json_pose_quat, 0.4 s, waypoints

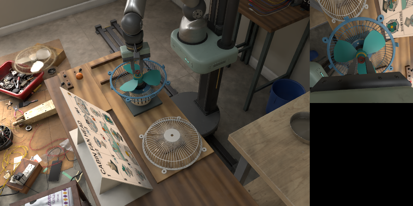R 451 212 1024, 0 0 -100, 98 -22 0, 23. Base. Camera 744 1024 1797, -27 -60 -76, -89 45 -4
{"arm": {"position": [0.451, 0.212, 1.024], "rotation": [0.001, 0.780, 0.626, 0.002], "gripper": 0.023}, "base": [0.000, 0.000, 0.000]}

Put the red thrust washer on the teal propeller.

{"arm": {"position": [0.451, 0.212, 1.018], "gripper": 0.000}}
